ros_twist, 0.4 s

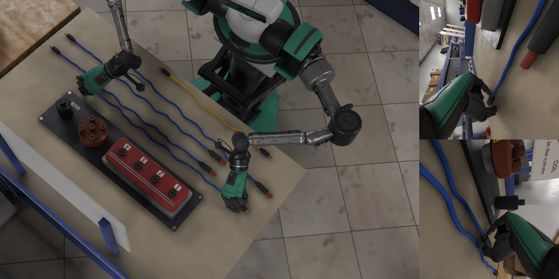R 583 -312 13, 0 -65 -76, 100 0 0, 15, tips 12 26 124, 15 68 126, 6 43 74, -10 40 66, -21 39 60. L 579 362 13, 1 64 -76, -100 1 -1, 15, tips 14 -26 124, 15 -69 125, 6 -44 74, -10 -40 66, -21 -39 60. Base. Camera 1101 449 1559, -37 -18 -91, -62 78 10

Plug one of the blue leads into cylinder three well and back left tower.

right_twist: {linear: {x: 0.000, y: 0.000, z: 0.000}, angular: {x: 0.00, y: 0.00, z: 0.00}}
right_gripper: {position: 0.016}
right_thumb: {thumb_x: 0.006, thumb_y: -0.001, thumb_z: 0.002}
right_index: {index_x: 0.000, index_y: 0.002, index_z: -0.003}
right_middle: {middle_x: 0.000, middle_y: 0.000, middle_z: 0.000}
right_ring: {ring_x: 0.000, ring_y: 0.000, ring_z: 0.000}
right_little: {little_x: 0.000, little_y: 0.000, little_z: 0.000}
left_twist: {linear: {x: 0.000, y: 0.000, z: 0.000}, angular: {x: 0.00, y: 0.00, z: 0.00}}
left_gripper: {position: 0.016}
left_thumb: {thumb_x: 0.003, thumb_y: 0.001, thumb_z: -0.001}
left_index: {index_x: 0.000, index_y: 0.000, index_z: 0.000}
left_middle: {middle_x: 0.000, middle_y: 0.000, middle_z: 0.000}
left_ring: {ring_x: 0.000, ring_y: 0.000, ring_z: 0.000}
left_little: {little_x: 0.000, little_y: 0.000, little_z: 0.000}
cmd_vel: {linear: {x: 0.000, y: 0.000}, angular: {z: 0.000}}
